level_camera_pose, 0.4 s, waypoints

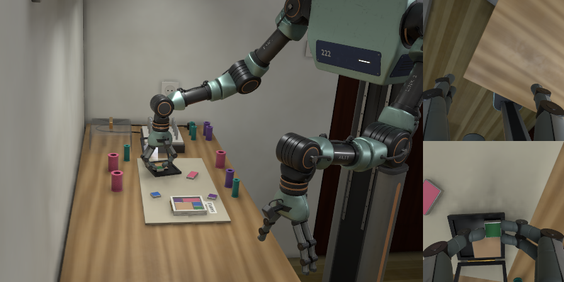R -141 682 1634, 0 100 0, -89 0 -46, 22, tips 0 -21 130, 12 18 131, -12 18 131. L 206 573 947, 0 100 0, -60 0 80, 126, tips 0 75 145, 12 -74 147, -12 -74 147. Base. Camera 717, 2 33 95, 100 -7 0
R465671659500600500411500454022t500500500i500500500m500500500 L552643487500600500440500580126t500500500i500500500m500500500 B500500500

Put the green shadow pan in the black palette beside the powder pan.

R465672659500600500411500454007t500505497i500496498m500496498
